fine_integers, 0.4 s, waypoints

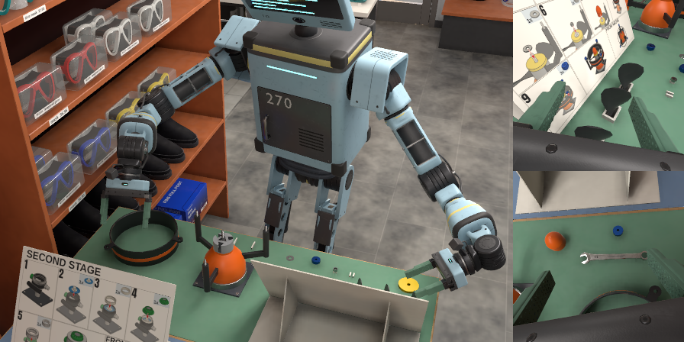R 671 -217 195, 55 22 -81, 38 -93 0, 110. L 406 542 117, 58 -71 -40, -80 -58 -14, 76. Base. Camera 1617 802 1259, -71 -44 -56, -52 85 -1
67092,-21665,19521,-28215,-5513,-9236,11000,40563,54177,11707,20302,-11636,14363,7587,0,0,0

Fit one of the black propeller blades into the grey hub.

67103,-21671,19511,-28219,-5511,-9232,11000,37983,57553,8415,20113,-11331,14847,7587,-17,-10,-1
